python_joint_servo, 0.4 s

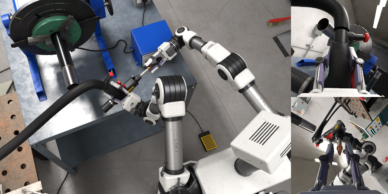R joints 113 -18 50 85 -95 20, 616 136 240, -39 91 -15, -66 -39 -65, 27. L joints 133 -13 132 -124 -107 40, 547 346 289, 66 64 40, 41 -75 51, 40. Torso joints 705. Camera 15 404 1386, 37 -15 -92, -35 -94 1
right.servo_j([1.965, -0.311, 0.867, 1.488, -1.652, 0.341])
right.gripper.move(0.027)
left.servo_j([2.317, -0.226, 2.304, -2.172, -1.865, 0.694])
left.gripper.move(0.040)
torso.move(0.705)

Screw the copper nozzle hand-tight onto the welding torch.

right.servo_j([1.969, -0.311, 0.873, 1.486, -1.651, -0.536])
left.servo_j([2.318, -0.225, 2.305, -2.177, -1.872, 0.689])
left.gripper.move(0.000)
